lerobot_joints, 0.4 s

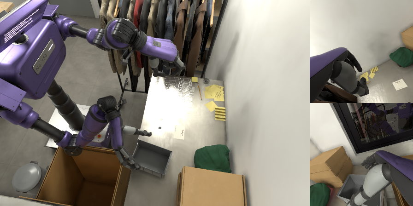R joints 39 10 -19 115 -40 -109 109, 859 -446 198, 82 -13 -56, -16 -99 0, 168, tips 27 -19 216, 37 183 218, 7 183 219, -22 184 213, -49 180 180. L joints 97 -22 -28 49 1 -100 40, 956 -105 475, 21 3 -98, -97 -14 -21, 15, tips 29 -53 196, 30 -111 198, 11 -76 130, -17 -70 116, -37 -68 104. Torso joints 445. Camera 996 -789 1287, -9 52 -85, 99 16 -1
{"right_j1.pos": 39.2, "right_j2.pos": 9.6, "right_j3.pos": -19.4, "right_j4.pos": 114.5, "right_j5.pos": -40.0, "right_j6.pos": -109.4, "right_j7.pos": 108.6, "right_grip.pos": 100, "right_thumb_x.pos": 26.6, "right_thumb_y.pos": -18.8, "right_thumb_z.pos": 216.1, "right_index_x.pos": 36.7, "right_index_y.pos": 182.8, "right_index_z.pos": 217.9, "right_middle_x.pos": 7.0, "right_middle_y.pos": 182.8, "right_middle_z.pos": 219.5, "right_ring_x.pos": -21.5, "right_ring_y.pos": 183.7, "right_ring_z.pos": 213.2, "right_little_x.pos": -49.2, "right_little_y.pos": 180.0, "right_little_z.pos": 180.5, "left_j1.pos": 96.9, "left_j2.pos": -21.5, "left_j3.pos": -28.2, "left_j4.pos": 48.6, "left_j5.pos": 0.7, "left_j6.pos": -100.1, "left_j7.pos": 39.8, "left_grip.pos": 9, "left_thumb_x.pos": 28.8, "left_thumb_y.pos": -52.7, "left_thumb_z.pos": 195.8, "left_index_x.pos": 30.0, "left_index_y.pos": -111.4, "left_index_z.pos": 198.2, "left_middle_x.pos": 10.8, "left_middle_y.pos": -75.9, "left_middle_z.pos": 129.8, "left_ring_x.pos": -17.3, "left_ring_y.pos": -70.2, "left_ring_z.pos": 115.8, "left_little_x.pos": -37.2, "left_little_y.pos": -68.4, "left_little_z.pos": 104.4, "t1.pos": 445.3}

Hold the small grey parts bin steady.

{"right_j1.pos": 39.8, "right_j2.pos": 9.3, "right_j3.pos": -19.4, "right_j4.pos": 113.5, "right_j5.pos": -40.2, "right_j6.pos": -110.2, "right_j7.pos": 108.2, "right_grip.pos": 100, "right_thumb_x.pos": 26.6, "right_thumb_y.pos": -18.1, "right_thumb_z.pos": 216.4, "right_index_x.pos": 36.8, "right_index_y.pos": 182.3, "right_index_z.pos": 218.2, "right_middle_x.pos": 7.0, "right_middle_y.pos": 183.1, "right_middle_z.pos": 219.4, "right_ring_x.pos": -21.4, "right_ring_y.pos": 184.0, "right_ring_z.pos": 213.1, "right_little_x.pos": -49.2, "right_little_y.pos": 181.4, "right_little_z.pos": 180.2, "left_j1.pos": 96.9, "left_j2.pos": -21.5, "left_j3.pos": -28.1, "left_j4.pos": 48.5, "left_j5.pos": 0.8, "left_j6.pos": -100.1, "left_j7.pos": 39.8, "left_grip.pos": 9, "left_thumb_x.pos": 29.1, "left_thumb_y.pos": -52.6, "left_thumb_z.pos": 196.1, "left_index_x.pos": 29.8, "left_index_y.pos": -111.3, "left_index_z.pos": 198.2, "left_middle_x.pos": 10.7, "left_middle_y.pos": -76.1, "left_middle_z.pos": 130.1, "left_ring_x.pos": -17.4, "left_ring_y.pos": -70.1, "left_ring_z.pos": 115.2, "left_little_x.pos": -36.7, "left_little_y.pos": -68.4, "left_little_z.pos": 104.4, "t1.pos": 445.3}
